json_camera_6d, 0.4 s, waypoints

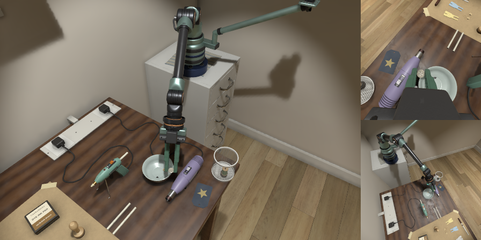R -30 158 787, -6 97 23, -99 -9 9, 18. Camera 1498, 0 -71 -71
{"arm": {"position": [-0.030, 0.158, 0.787], "rotation": [-0.112, 0.226, -0.968, -0.992, -0.088, 0.094], "gripper": 0.018}}

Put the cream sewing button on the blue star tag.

{"arm": {"position": [0.049, 0.202, 0.765], "rotation": [-0.015, 0.139, -0.990, -1.000, -0.007, 0.014], "gripper": 0.000}}
